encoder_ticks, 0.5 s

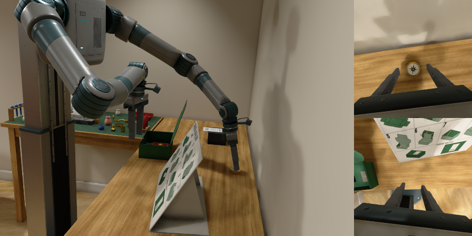R joints 53 23 -86 127 55 -101 100, 371 -40 211, 0 0 -100, 0 -100 0, 56. L joints 63 20 -99 49 69 -50 51, 759 241 49, 23 5 -97, 19 -98 0, 94. Torso joints 916. Base. Camera 919 -1108 610, -32 91 -26, 94 34 6
2650,2305,1064,3492,2679,899,3182,56,2762,2279,921,2604,2829,1477,2629,94,916,0,0,2048

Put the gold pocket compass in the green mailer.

2650,2305,1064,3492,2679,900,3182,56,2728,2241,935,2514,2837,1512,2583,94,916,0,0,2048
